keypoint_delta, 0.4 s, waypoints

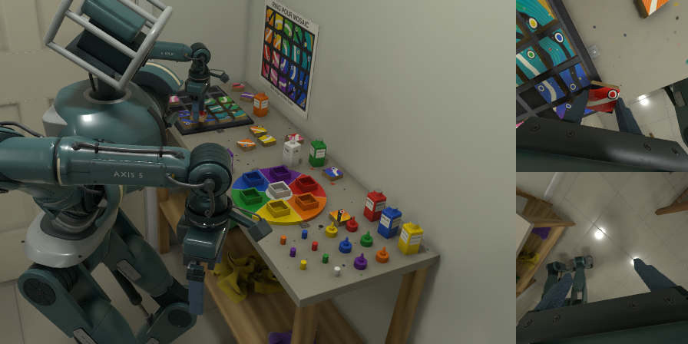R -39 623 661, 0 100 0, -17 0 -99, 110. L -144 844 1709, -1 100 1, -21 0 -98, 47. Base. Camera 923, 4 53 85, 100 -7 0

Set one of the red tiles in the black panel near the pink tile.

R500499500 L480503571468499529532500473 B500500500
